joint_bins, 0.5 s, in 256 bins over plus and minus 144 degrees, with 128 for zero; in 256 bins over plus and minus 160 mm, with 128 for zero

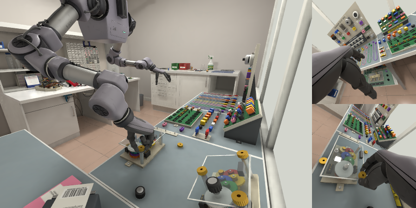R joints -17 48 94 80 -52 -59, 348 -455 84, -1 0 -100, 69 73 -1, 18, tips 14 30 124, 22 63 125, 5 63 126, -11 40 65, -27 37 58. L joints -46 20 133 -4 -36 23, 289 320 189, 24 0 -97, -97 0 -24, 96, tips 15 12 123, 26 -105 124, 5 -106 125, -16 -106 122, -40 -102 103. Torso joints 575. Base. Camera 503 -867 391, -22 92 -31, 97 22 -1

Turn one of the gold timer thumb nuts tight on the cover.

122 125 134 106 139 161 5 129 135 123 127 123 126 128 123 125 128 128 125 128 128 127 128 128 128 128 128 128 255 128 128 128 128 128 128 128 128 128 128 128 128 128 128 128 128 128 128 128
